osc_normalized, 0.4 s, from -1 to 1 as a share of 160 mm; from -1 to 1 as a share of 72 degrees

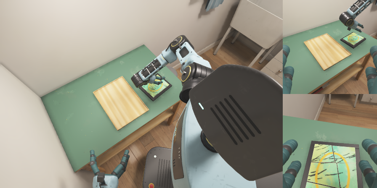R 229 -545 134, -45 -67 -59, -84 55 1, 93, tips 19 -55 131, 19 54 131, -19 55 131, -19 -55 131. L 353 53 389, 16 -93 -34, -98 -17 0, 112, tips 19 66 131, 19 -66 131, -19 -66 131, -19 66 131. Base. Camera 212 131 1047, 9 -49 -87, -99 -17 -1

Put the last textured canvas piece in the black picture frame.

[-0.010, 0.006, 0.045, -0.001, -0.004, -0.002, -0.67, 0.000, 0.000, 0.000, 0.000, 0.000, 0.000, 0.000, 0.000, 0.000, 0.000, 0.000, 0.000, 0.004, 0.001, -0.001, 0.000, 0.000, 0.000, -1.00, 0.000, 0.000, 0.000, 0.000, 0.000, 0.000, 0.000, 0.000, 0.000, 0.000, 0.000, 0.000, 0.000, 0.000, 0.000]
